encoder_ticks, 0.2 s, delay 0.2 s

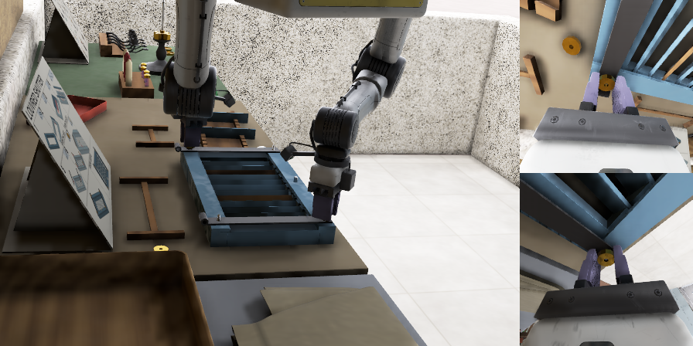R joints 29 18 -129 118 12 -86 -86, 13 -65 863, 0 0 -100, 54 -84 0, 24. L joints 19 -9 -28 68 1 -89 107, 471 4 868, 0 0 -100, -98 21 0, 24. Torso joints 557. Base. Camera -954 761 1412, 77 -53 -36, -53 -84 9
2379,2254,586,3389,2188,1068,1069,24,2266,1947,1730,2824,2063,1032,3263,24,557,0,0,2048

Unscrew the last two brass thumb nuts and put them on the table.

2406,2232,554,3392,2204,1072,501,0,2258,1931,1756,2824,2037,1031,3846,0,557,0,0,2048
